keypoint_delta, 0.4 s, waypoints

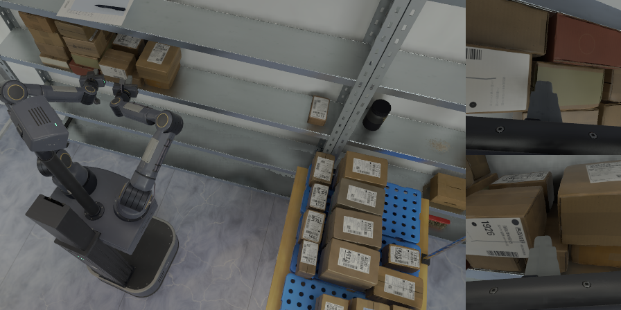R -480 1445 1232, 3 24 97, 100 5 -5, 0. L -654 1443 1271, -9 34 94, -100 0 -10, 0. Base. Camera 2583, 2 87 49, 100 -2 0

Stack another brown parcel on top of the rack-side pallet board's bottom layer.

R506501537497500501506500500 L502500520496500499505500500 B500500500
